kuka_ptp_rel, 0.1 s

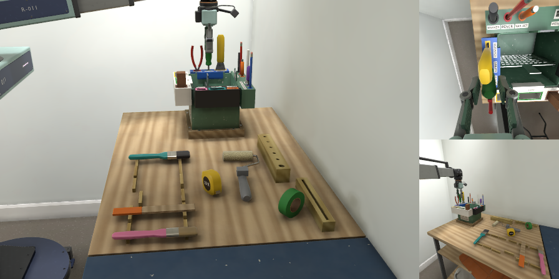R joints -15 97 150 149 0 -96 15, 780 194 260, 0 0 -100, 0 -100 0, 33. Torso joints 691. Base. Camera 644 -1292 560, 8 91 -41, 100 -9 0

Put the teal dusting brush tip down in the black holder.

PTP_REL {A1 0.00, A2 0.30, A3 0.2, A4 0.1, A5 0.00, A6 -0.29, A7 0.00}
